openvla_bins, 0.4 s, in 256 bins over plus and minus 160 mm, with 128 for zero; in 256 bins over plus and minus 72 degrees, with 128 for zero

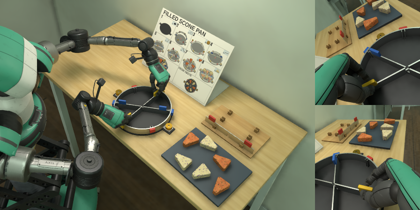R -126 47 1415, 43 11 90, 75 51 -42, 0, tips 16 38 124, 17 56 125, 7 45 63, -10 43 56, -22 42 51. L -6 -57 1507, -13 74 66, -75 -51 42, 0, tips 15 -38 124, 16 -56 125, 7 -46 63, -10 -43 56, -22 -42 51. Base. Camera 2002, 1 -67 -75

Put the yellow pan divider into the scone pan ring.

128 131 130 128 128 128 0 129 128 128 128 128 128 128 128 128 128 128 128 128 128 128 127 131 131 128 128 128 1 128 128 128 128 128 128 128 128 128 128 128 128 128 128 128 128 128 128
